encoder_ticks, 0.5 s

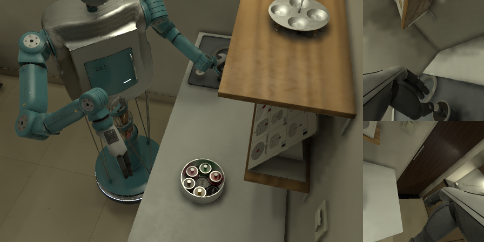R joints 69 23 -48 101 37 -102 49, 547 -125 392, 0 0 -100, 100 0 0, 96, tips 15 -12 123, 21 106 124, 4 106 125. L joints -39 20 27 112 -23 -91 104, 69 598 91, -15 31 -94, 40 -85 -34, 19, tips 15 -30 124, 21 -64 125, 4 -64 126. Torso joints 402. Base. Camera 1162 -214 1319, -56 28 -78, 47 88 -2
2835,2312,1503,3193,2468,885,2611,96,15,-12,123,21,106,124,4,106,125,1604,2270,2355,3319,1783,1013,3236,19,15,-30,124,21,-64,125,4,-64,126,402,0,0,2048

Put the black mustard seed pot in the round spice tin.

2835,2312,1503,3193,2468,885,2611,96,15,-12,123,21,106,124,4,106,125,1635,2266,2318,3236,1758,1057,3279,19,15,-30,124,21,-64,125,4,-64,126,402,0,0,2048
